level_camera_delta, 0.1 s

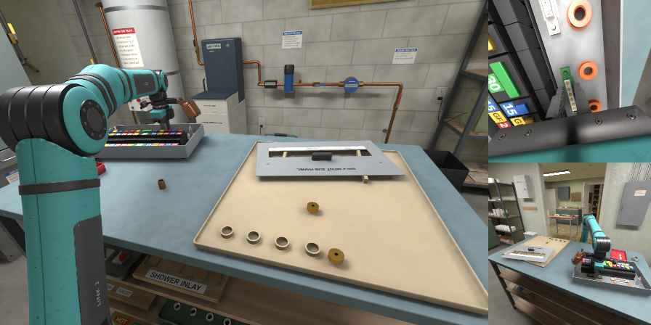R -357 350 907, 0 100 0, 11 0 99, 19. Base. Camera 1268, -3 49 87, 100 6 0

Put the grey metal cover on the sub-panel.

R501482501 B500500500
